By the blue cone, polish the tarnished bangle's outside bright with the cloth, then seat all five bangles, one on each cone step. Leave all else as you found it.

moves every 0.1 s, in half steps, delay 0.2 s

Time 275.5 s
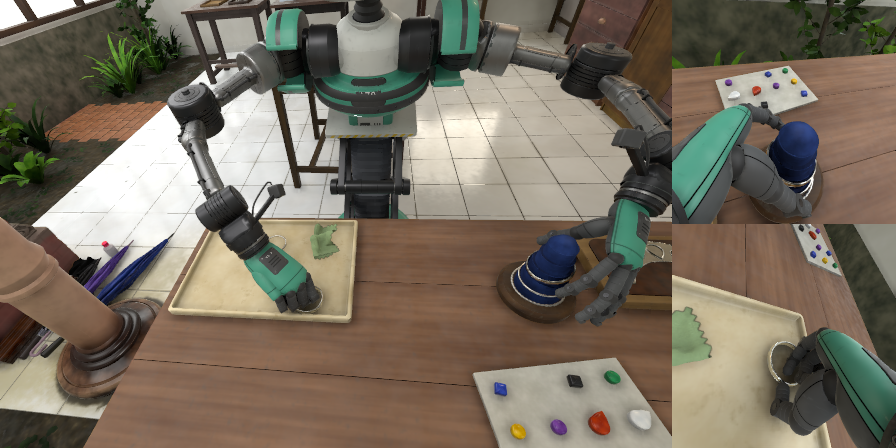C545 R469630328500600500581500442000t517536606i518559608m507543574r490540566l479539559e413573415 L580610323435576511510494599096t514508624i521404626m504368619r485366608l465382592e633573424

Rt500501500i501495500
Rt500502500i500495500
Rt500503500i500496500 Lt500501500
Rt500500499i500499499
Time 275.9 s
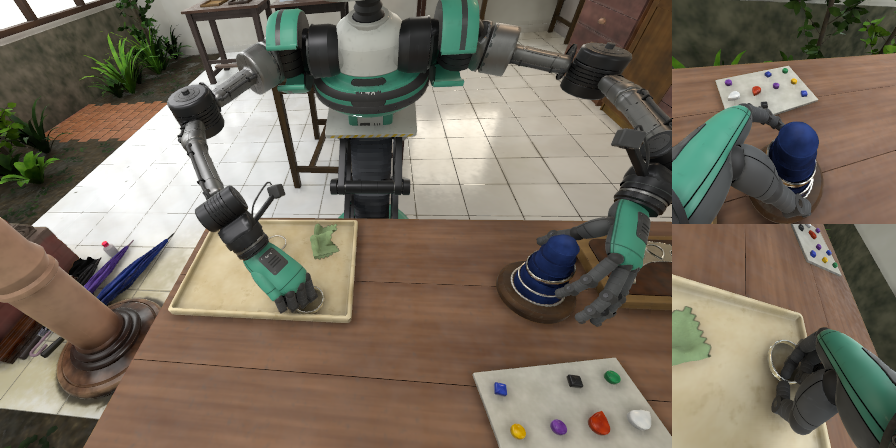C545 R469630327500600500581500442000t517537607i519553608m507543574r490540566l479539559e413573415 L580610323435576511510494599096t514507624i521404626m504368619r485366608l465382592e633573424

Rt501502498i501497498m500500499r500500499l500500499
Rt501504497i501496497m500500497r500500497l500500497 Lt500499500
hold
R500502502m500500497r500500497l501500497
Rm500500497r500500497
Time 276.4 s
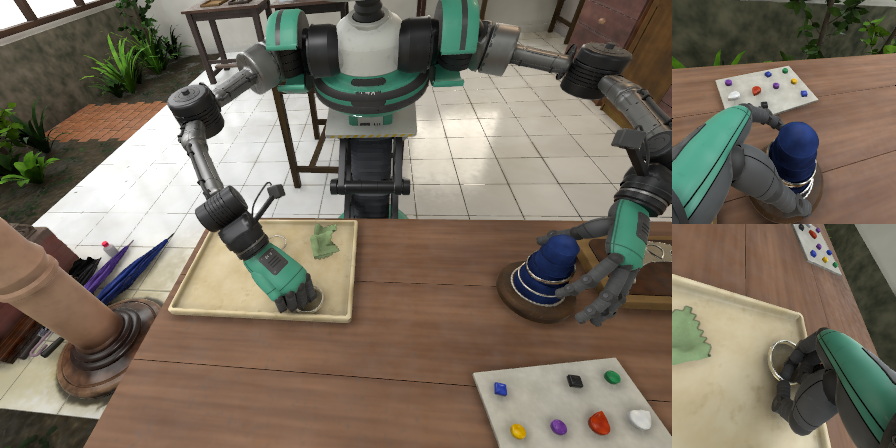C545 R469630327500600500581500442000t518538606i519553607m507543572r490540563l479539557e413573415 L580610323435576511510494599096t514507624i521404626m504368619r485366608l465382592e633573424

Rm500500497l501501498 Lt500501500
Rm500500497r500500497l500500498
hold
Rm500500497r500501497l500500498
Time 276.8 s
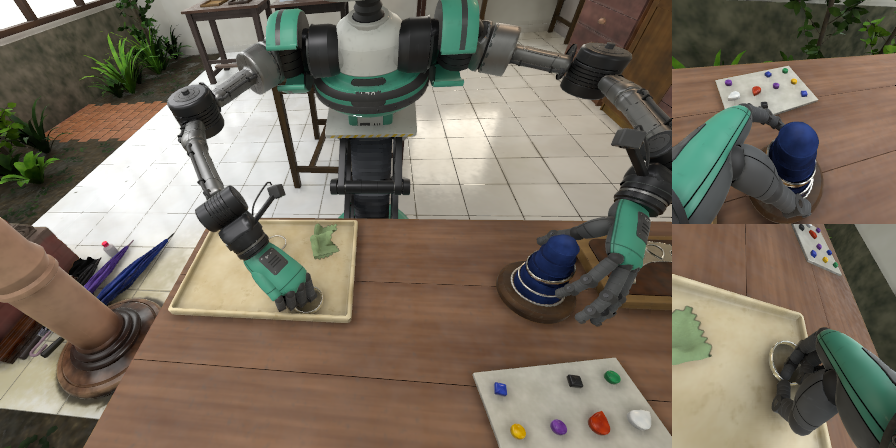C545 R469630328500600500581500442000t518538606i519553607m507544568r490540560l479540554e413573415 L580610323435576511510494599096t514508624i521404626m504368619r485366608l465382592e633573424

R500496500 L500492500t500499500
R500488500m500500497l500501498 L500480500
R500474500 L502458500500500498500
R500464502m500501498r499501499l500501499 L504438500
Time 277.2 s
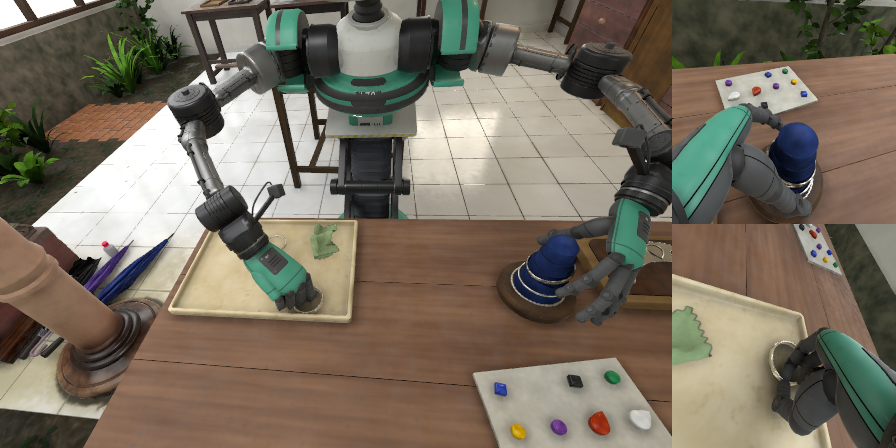C545 R469629328500600500581500442000t518538606i519553607m507544564r490541557l479540552e413573415 L580608323436576511510493599096t514507624i521404626m504368619r485366608l465382592e633573424

R500462500 L504420502t500501500e502476498
R500466500 L504414500
R500480500r500501499l500501499 L504428500
L502452500
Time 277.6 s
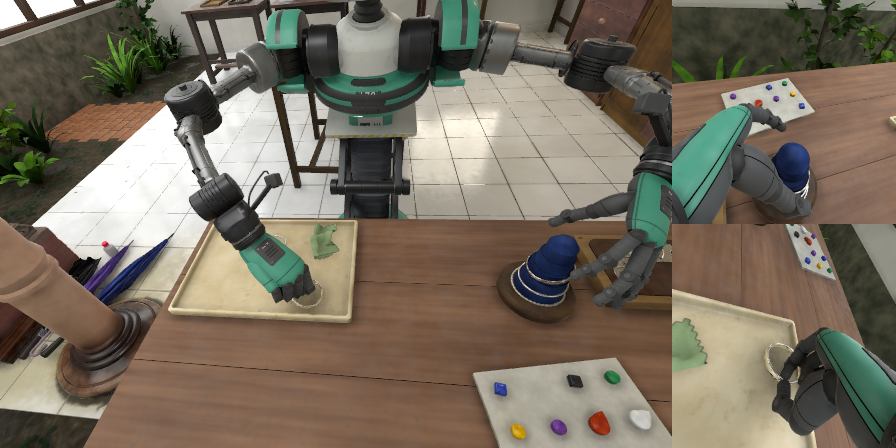C545 R469622328500600500581500442000t518538606i519553607m507545563r490542557l478541551e412570415 L580594323436576511509494599096t514508624i521404626m504368619r485366608l465382592e633569423

L500478500t500499500
L500492500
hold
hold
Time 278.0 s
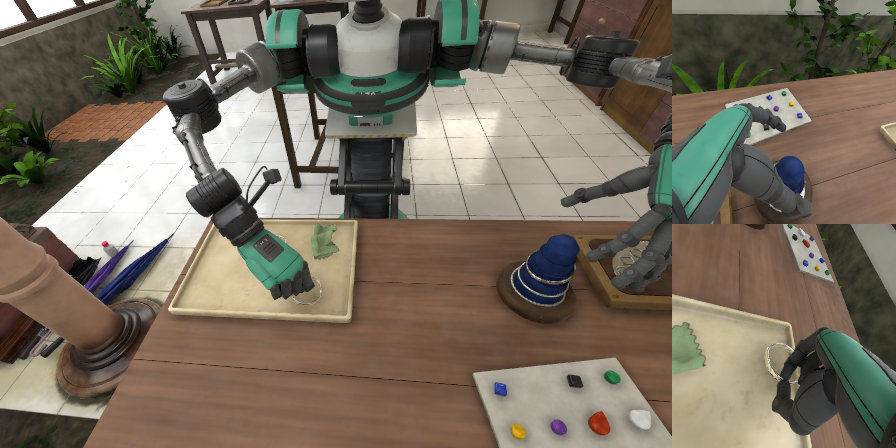C545 R469622328500600500581500442000t518538606i519553607m507545563r490542556l478542551e412570415 L581587323436576511510493599096t514507624i521404626m504368619r485366608l465382592e632568422

L498504500499500494500t501498501i500498500m500531507r503532513l507517512
L494508501499500486500
L490514501498500478500
L488522503495500472500m500506500r500510502
L490530503496500476500m500504500l501503502
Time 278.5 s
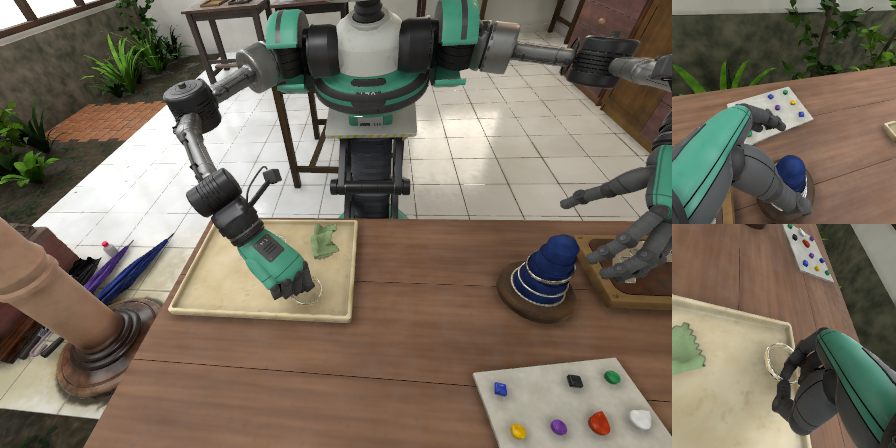C545 R469622328500600500581500442000t518538606i519553607m507545563r490542556l478542551e412570415 L580589323441580511509493599092t515506624i521402626m504396626r487395620l471397603e632568422

L494536501498500484500t500497501i499503501m501500500
L496544500499500492500t500500499i499500500m500501500l501500500
L498550500t500498500i500501500l500501501
L500550502t500492501i500504500m500503500
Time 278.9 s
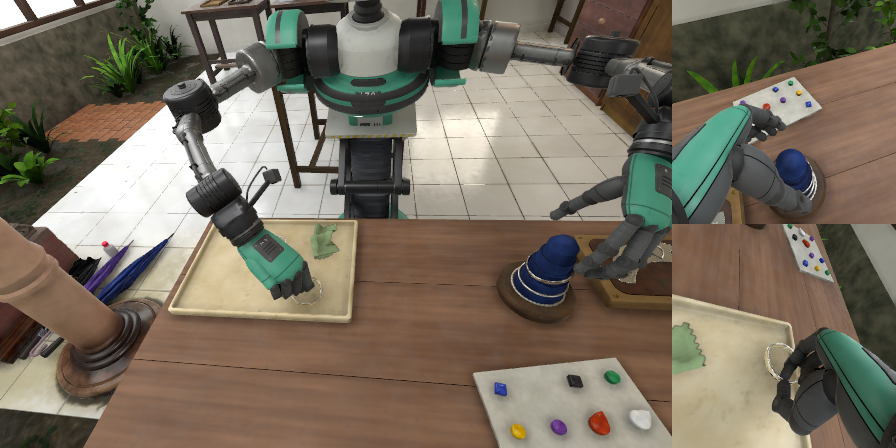C545 R469622328500600500581500442000t518538606i519553607m507545563r490542556l478542551e412570415 L579596323453588509508494599087t515504625i521403626m504400626r487401622l472401605e632568421

L500546502t500501500i500499500m500502500l500498499
L500538502l500501500
L500530500t500505499l500501500
L500518500
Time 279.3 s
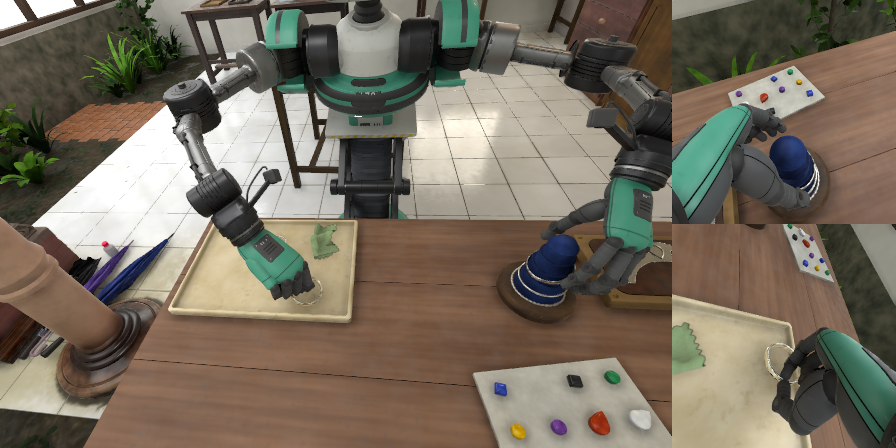C545 R469622328500600500581500442000t518538606i519553607m507545563r490542556l478542551e412570415 L579606323454588509508494599083t515501625i521403626m504402625r487401622l472400605e632571422

L500512500
hold
hold
hold
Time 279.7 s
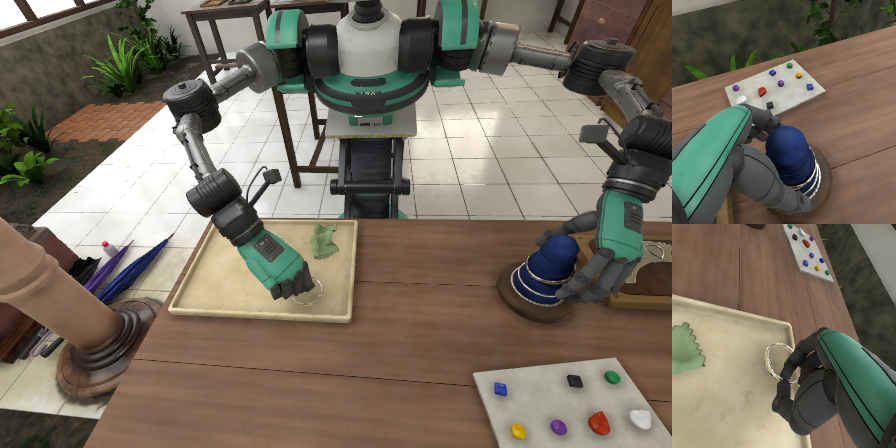C545 R469622328500600500581500442000t518538606i519553607m507545563r490542556l478542551e412570415 L579610323454588509508494599088t515504625i521402626m504402625r487401622l472402605e632571423

Lt500495500i500504500m500505500r500506500l500510504
Lt500490500i500510500m500511500r500511500
Lt500489500i500510500m500511500r500510500
Lt500497500i500502500m500505500r500505500
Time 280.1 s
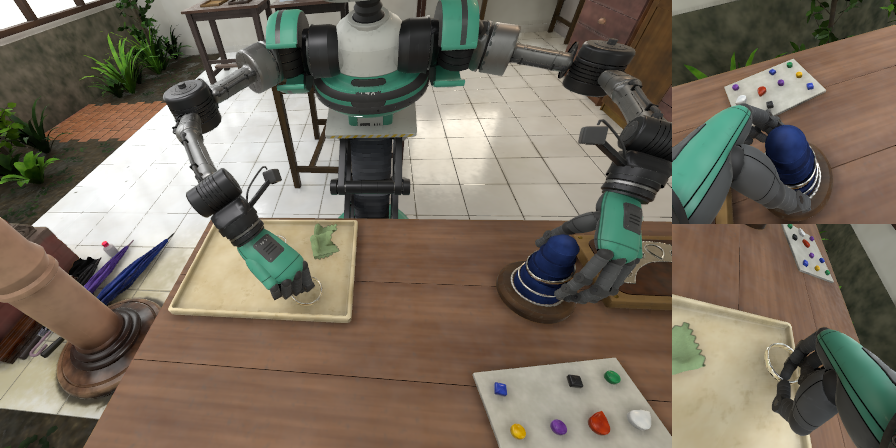C545 R469622328500600500581500442000t518538606i519553607m507545563r490542556l478542551e412570415 L579610323454588509508494599077t515499625i521407626m504407626r487408622l472409608e632571423

Li500503500m500502500r500502500
Lt500498500i500499500r500504500l500503500
Lt500493500i500502500m500502500r500501500l501500500
Lt500488500i500504500m500503500r500503500l501500500
Ll500501500
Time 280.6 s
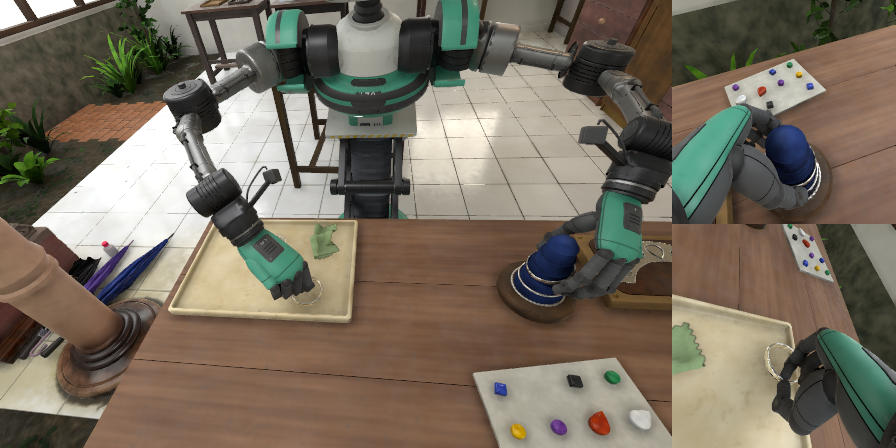C545 R469622328500600500581500442000t518538606i519553607m507545563r490542556l478542551e412570415 L579610323454588509508494599067t515495625i521412626m504414626r487415622l472413609e632571423

L500500500t501488499i500505499m500503499r500503500l500504500
Lt500500499i500499500m500498500r500497500l500499500
Li500499500l500497500
hold
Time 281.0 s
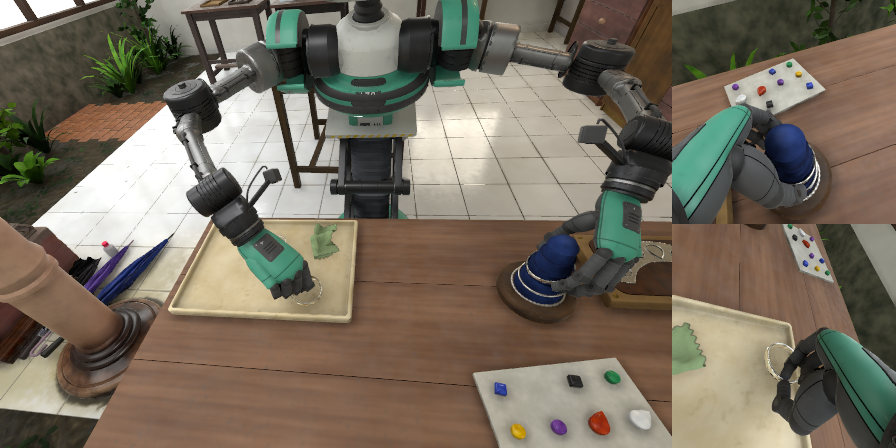C545 R469621328500600500581500442000t518538606i519553607m507545563r490542556l478542551e412570415 L579610323454588509508494599062t515492624i521414625m504416625r487416622l473414609e632571423

hold
Lt500498501
Lt500496501m500501500r500504500l500503500
Lt500491501i500502500m500502500r500505500l500505500
Lt500487500i500504500m500503500
Lt501485499i500505500m500503499
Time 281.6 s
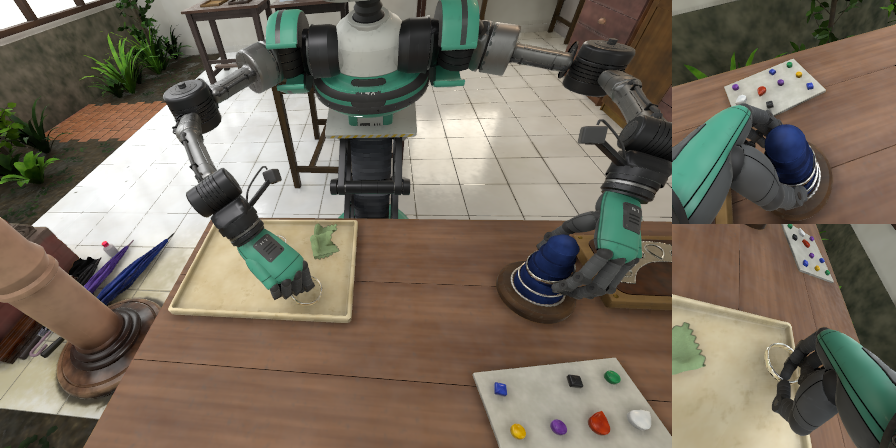C545 R469622328500600500581500442000t518538606i519553607m507545563r490542556l478542551e412570415 L579610323454588509508494599065t515494625i521414626m504414626r487415622l473414609e632571423

Li500505500
hold
Lt500489499
Lt500491500i500504500
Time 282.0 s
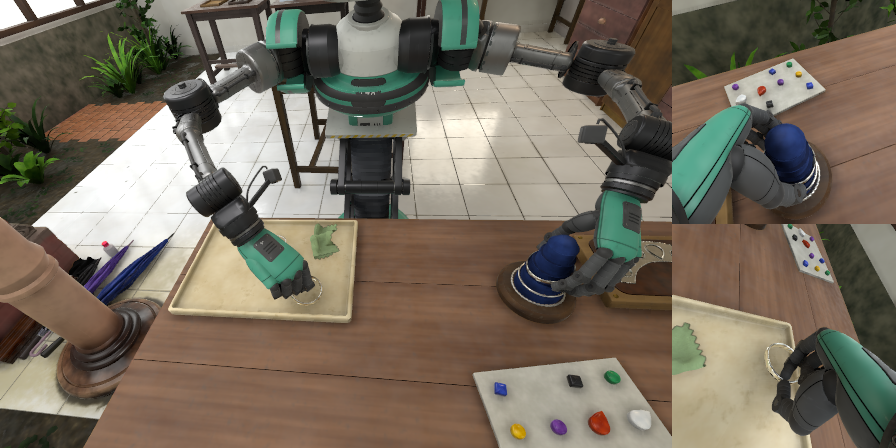C545 R469621328500600500581500442000t518538606i519553607m507545563r490542556l478542551e412570415 L579610323454588509508494599060t515491625i521414626m504417625r487418622l472417609e632571423

Lt500493500i500503500m500500501
Lt500494500i500502500
Li500503500m500499500
Lm500494501r501494500l502498500
Lt501494500l501495499
Lm500494501r500494500l500495499
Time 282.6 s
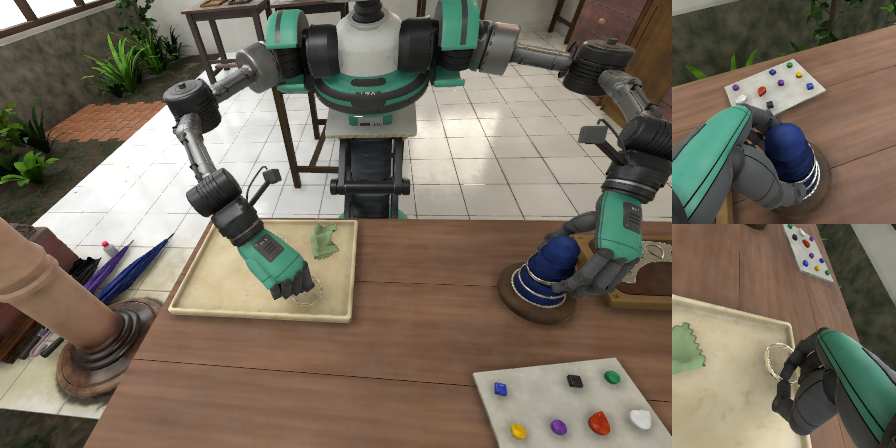C545 R469622328500600500581500442000t518538606i519553607m507545563r490542556l478542551e412570415 L579610323454588509508494599063t515491625i521413626m504413626r488415622l473415609e632571423

Lm500494500r499494500l499495499
Lt500495500m500494500r499494500l499495499
Li500504500m500494500r499494500l499495499
Lm500494500r500494499l499495498
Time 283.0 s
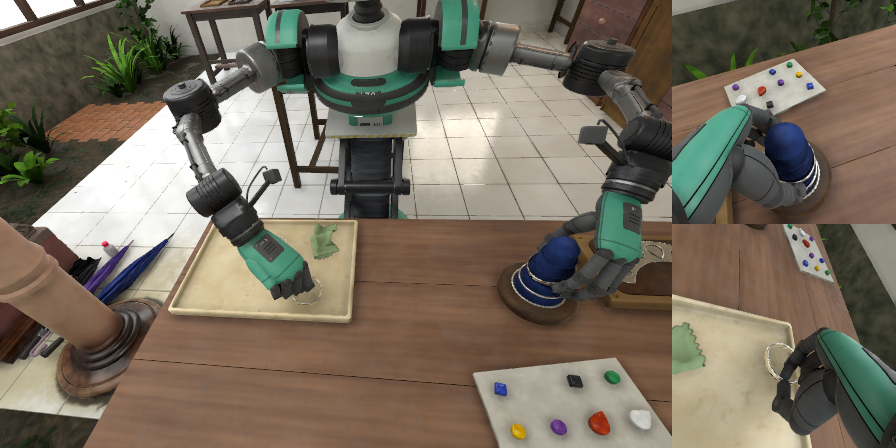C545 R469622328500600500581500442000t518538606i519553607m507545563r490542556l478542551e412570415 L579610323454588509508494599066t515491625i521413626m504406626r487408622l473409608e632571423

Lm500494500r500494499l499495498
Lm500494500r500494499l499495498
hold
hold
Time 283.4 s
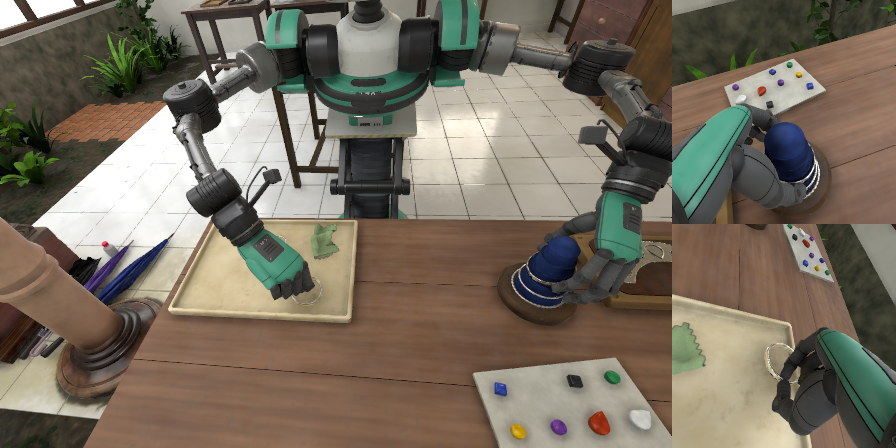C545 R469622328500600500581500442000t518538606i519553607m507545563r490542556l478542551e412570415 L579610323454588509508494599070t515491625i521413626m504398626r487400621l471402606e632571423

hold
L500496500500500504500
L502494500501500508500
L504494500500500516500
L504492502500500522500
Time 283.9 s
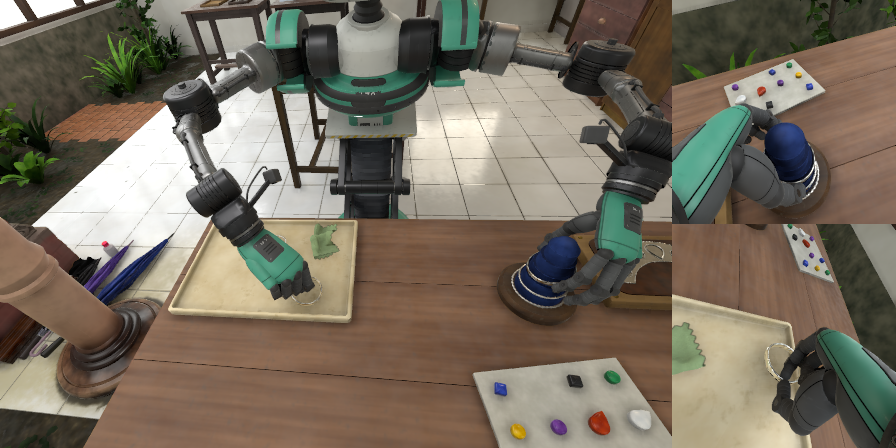C545 R469622328500600500581500442000t518538606i519553607m507545563r490542556l478542551e412570415 L579609323450586509508494599071t515491625i521413626m504397626r487399621l471401605e632571423

L506494501500500524500
L508498501500500524500
L508504499500500518500
L506506499501500512500
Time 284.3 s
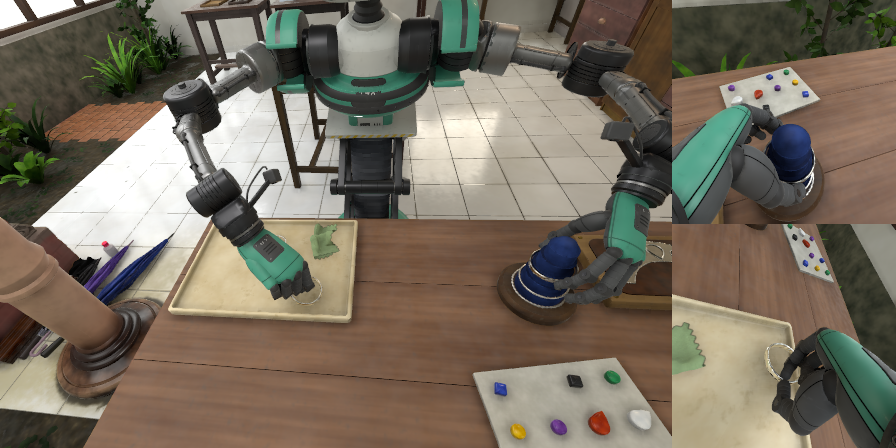C545 R469622328500600500581500442000t518538606i519553607m507545563r490542556l478542551e412570415 L579608323438578509509495599071t515490625i521413626m504397626r487399621l471401605e633572425

L502508500501500508500e500498500
L500510500501500506500
L500508500
L498510502
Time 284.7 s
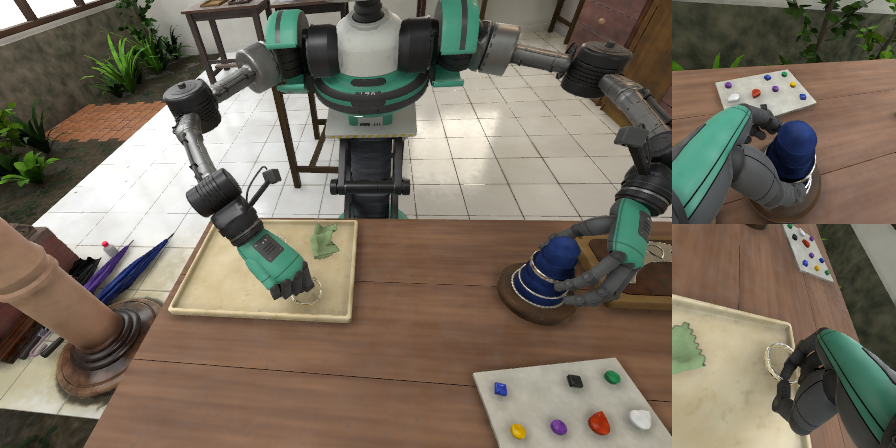C545 R468621328500600500581500442000t518538606i519553607m507545563r490542556l478542551e412570415 L580610323433574510510496599071t515491625i521413626m504397626r487399621l471401605e633573425

hold
hold
L500498500
hold
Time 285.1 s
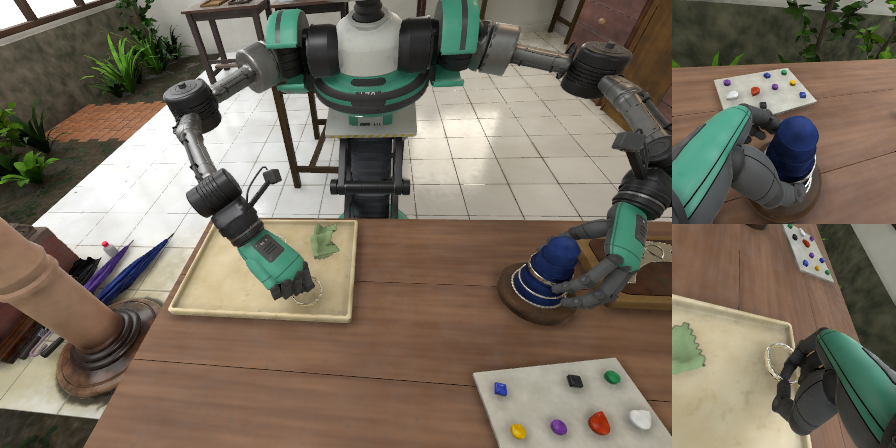C545 R469622328500600500581500442000t518538606i519553607m507545563r490542556l478542551e412570415 L580611323433573510510496599071t515491625i521413625m504397626r487399621l471401605e633573425

hold
hold
Lt499506500i500495500m501494499r499494499l499496498
Li500494499
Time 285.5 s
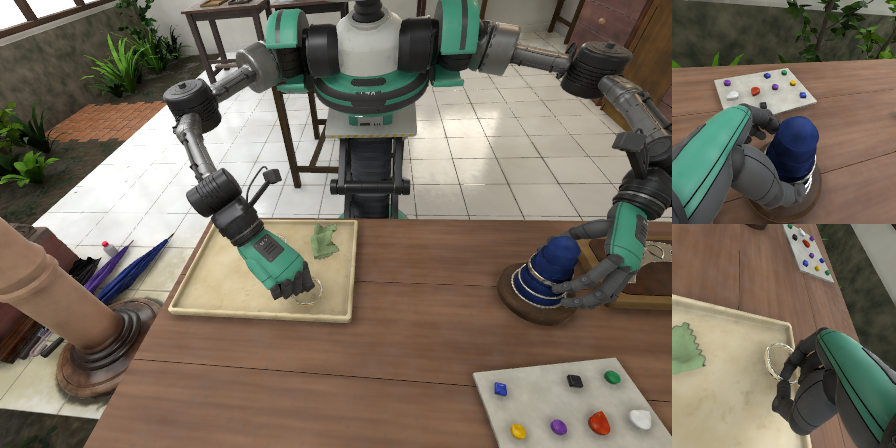C545 R469622328500600500581500442000t518538606i519553607m507545563r490542556l478542551e412570415 L580611323433573510510496599071t515491625i521413625m504397626r487399621l471401605e633573425

Lt498506500i499494499m500494499r500494499l499496498
Lt499506500i500497500m500494499r500494498l499497498
Lt499506500i500500501m499494499r500494498l499497498
Li500500501m500494498r499494498l499497498
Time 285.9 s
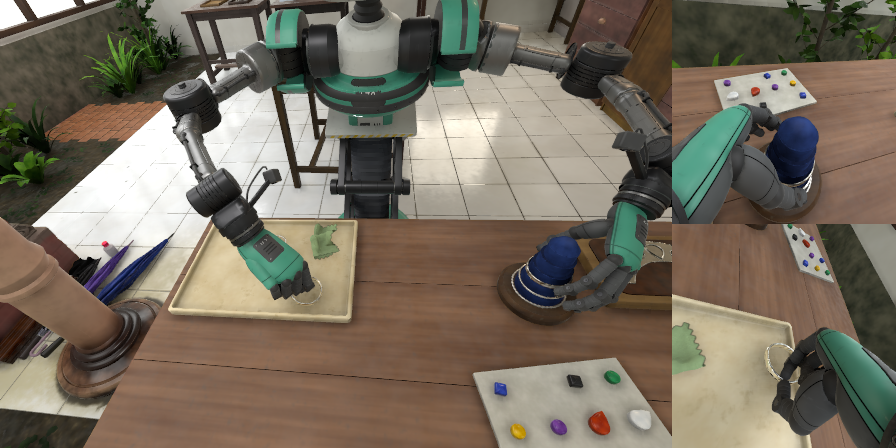C545 R469622328500600500581500442000t518538606i519553607m507545563r490542556l478542551e412570415 L579611323433573510510496599085t513498625i521406625m505389625r486391619l470396603e633573425

Li500499500m500494498r499494498l499496497
Li500497500m500494498r500494498l499496497
Rt500503499i501495498r500501500 Lt501500500m500494498r500494497l499496497
Li500499500m500494498r500495497l499496497
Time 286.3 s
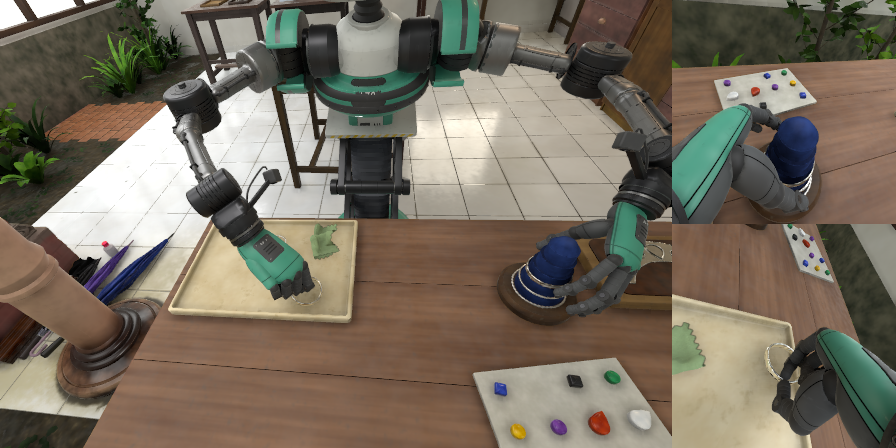C545 R469622328500600500581500442000t518538606i519553607m507545563r490542556l478542551e412570415 L579611323433573510510496599094t513502625i521405626m504381623r485383616l468392599e633573425

Lm500494498r499495497l499496497
Lm500495498r499495497l499496497
Rt500505498i501495497 L500498500t502499500i500502500m500521504r502517507l503505504
R500496500 L502490500t501498500m500529505r503526509l505515510
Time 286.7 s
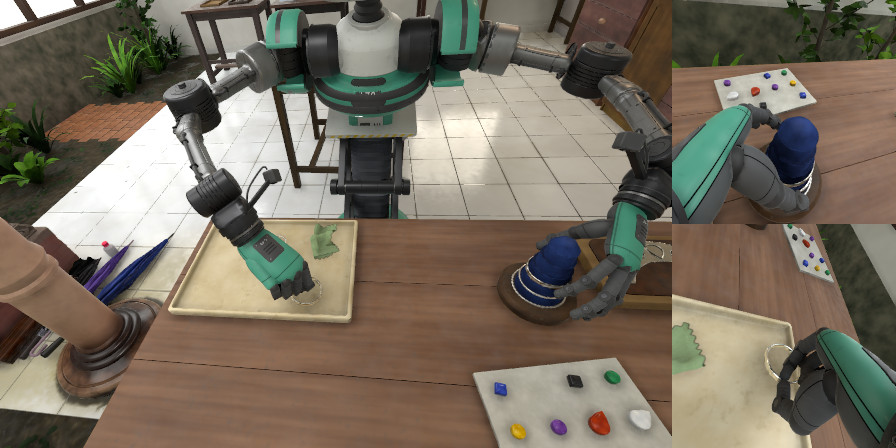C545 R469622328500600500581500442000t517537606i520552608m507545563r490543556l478542550e412570415 L579611323433573510510496599096t514502625i521405626m504374621r485376613l467386595e633573425

R500492500t500506498 L502480500t501498500m500527503r502526507l505517510
R500486502 L504458502r501510502
R500482502 L502436502t500497500i500502500m500497500r500505500l501505502
R500476502500498498500 L498416502t500501500i500500499m500502500
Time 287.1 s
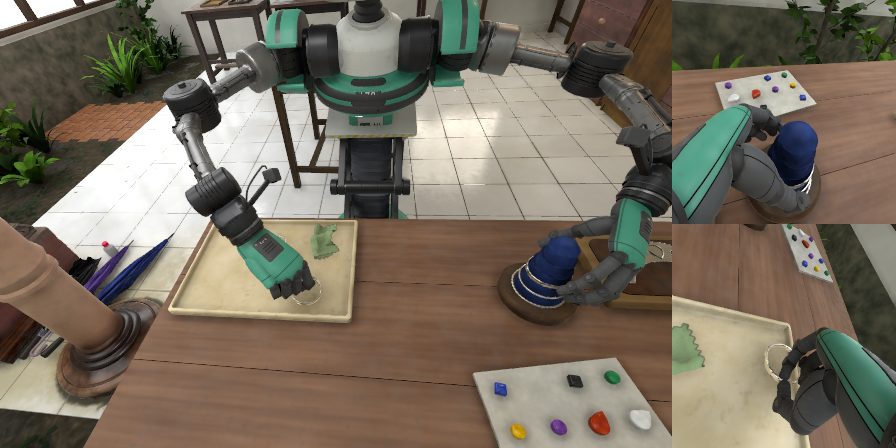C545 R469620328500600500581500442000t517539606i520551607m507545563r490543556l478542550e412569415 L580607323433573510510496599080t515500625i521406626m504404625r487403622l472403606e633572425

R502474504t502503499i500496497m500500501r500499501l501499501 L488410503t500499500i500501500r500502500
R507470507498496498500 L465426508t500495501i500503501m500506500
R511468511496492496500m500500503r500499502l501499502 L439448514500500498500t500502499i500499500m499500500
R514466515495488494500 L414474521t500502499m499500500l500502501
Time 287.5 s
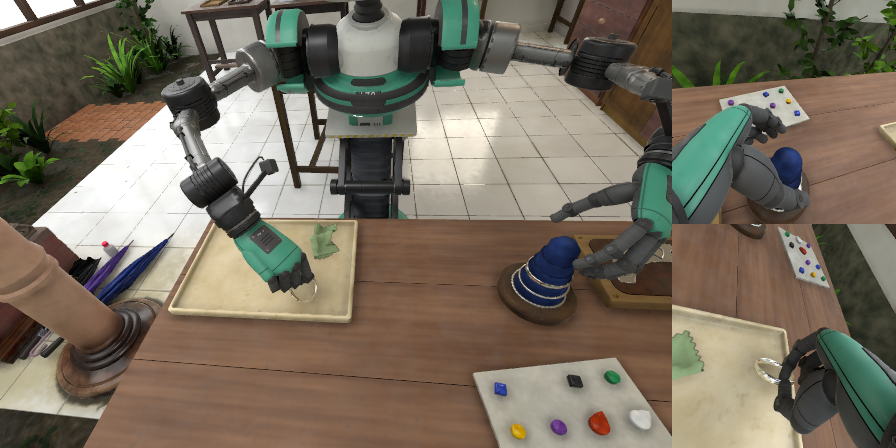C545 R469615328501600500582499443000t516539606i520551608m507545564r490542557l478541551e411568415 L577590324433573510510496599076t515498625i521408626m504406625r487405621l472405606e633569424

R516468518495486494500 L400488524500500498500e493494487
R520468520495484492500 L390496527t500501500e488496479
R524468522493482491500 L390494527500500498500e483498472
R527472525493480491500 L390496527e478502466
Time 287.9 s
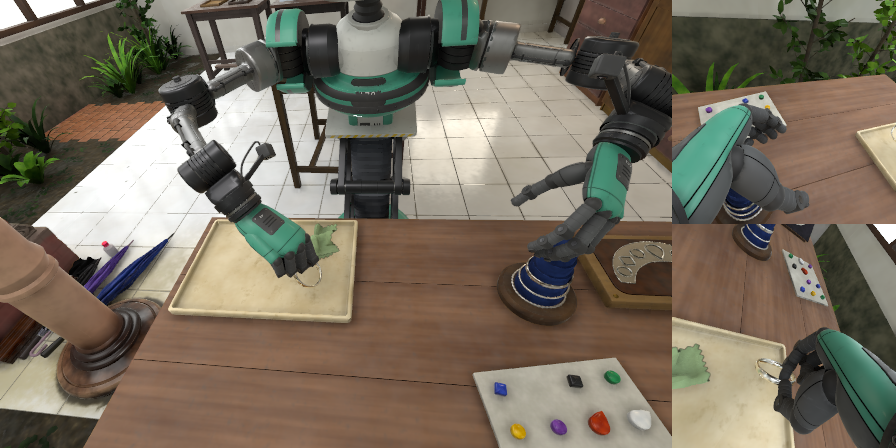C545 R473608332505600496587493452000t516539606i520551608m507545566r490542558l479541553e410567417 L557586328434574510510495599079t515500624i521406625m504406625r487405621l472406607e631568421

R527472525493478491500 L390496525
R527470525495478490500e495498507 L390496525500500498500
R527472525495480490500e496496504 L392494527
R524474522493482493500 L392494527500498498500
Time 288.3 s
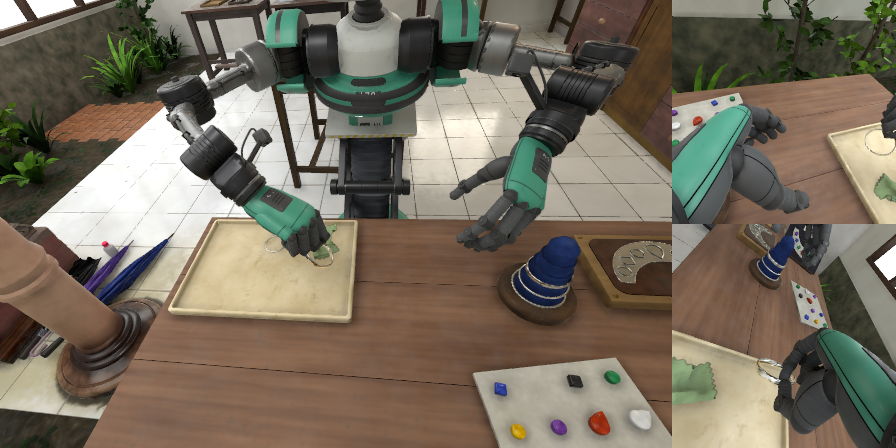C545 R479602337513599492593485466000t516539606i520551608m507545566r490542558l479541553e408568418 L534586333435575510510495599079t515500624i521406625m504406625r487405621l472407607e626569413

R520478520495484492500 L392496527
R516482516495488492500 L396496525500500498500
R513486513497490494500 L404496522e445496453
R509490509498492496500 L427496517
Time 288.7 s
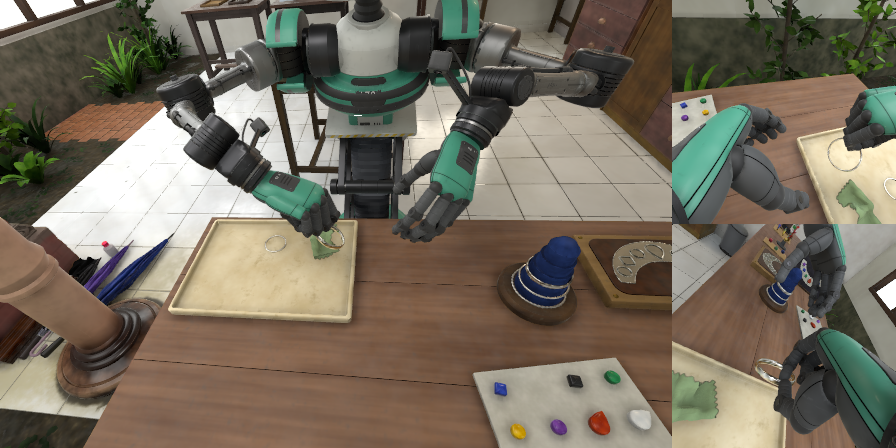C545 R483598341519598490595479477000t516539606i520551608m507545566r490542558l479541553e408568419 L512585339436576510509494599079t515500624i521406625m504406625r487405621l472407607e615569402

R507490505 L453498513
R504494504500498498500 L479498506
R502498502500498500500
R500500502 L500498500
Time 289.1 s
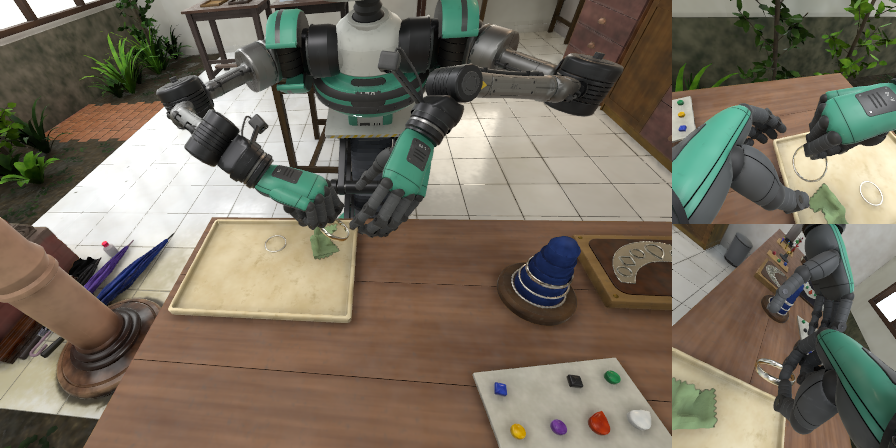C545 R485596342521597490595477481000t516539606i520551608m507545566r490542558l479541553e408568418 L500585341436577510509495599079t515500624i521406625m504406625r487405621l472407607e608568397

hold
hold
R500500500502500496500 L500500500
R500500498503500494500 L502502500500500502500
R500500498507500487500 L502504498501500506500
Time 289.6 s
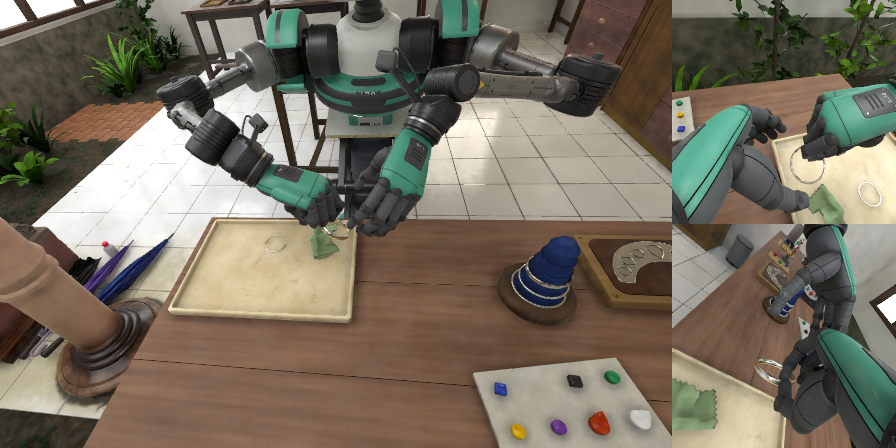C545 R485596342522597490595476482000t516539606i520551608m507545566r490542558l479541553e408568418 L500585341436576510509495599079t515500624i521406625m504406625r487405621l472407607e608568397

R500498498508500483500 L504506498501500508500
R498500498510500479500 L504508496501500510500
R498500498512498477500 L504510496501500512500
R498500498512498475500 L504510496501498512500
